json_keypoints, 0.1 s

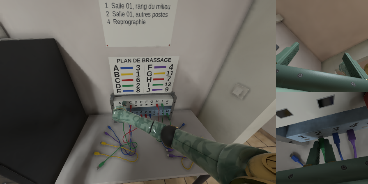R 634 -149 915, 57 -21 -80, -36 -93 0, 13. L 218 349 1302, 0 -14 99, -90 -44 -6, 110. Base. Head -25 32. Camera 124 -38 1467, 77 -36 -53, -42 -91 0
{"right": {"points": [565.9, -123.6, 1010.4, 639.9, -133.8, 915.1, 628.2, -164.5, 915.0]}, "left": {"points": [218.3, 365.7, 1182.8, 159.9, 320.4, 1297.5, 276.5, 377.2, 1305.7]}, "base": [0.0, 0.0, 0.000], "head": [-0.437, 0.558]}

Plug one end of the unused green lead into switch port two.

{"right": {"points": [570.6, -126.2, 1009.4, 643.2, -142.1, 914.7, 636.0, -161.2, 914.5]}, "left": {"points": [219.0, 365.7, 1182.7, 160.6, 320.3, 1297.4, 277.3, 377.1, 1305.6]}, "base": [0.2, 0.0, 0.000]}
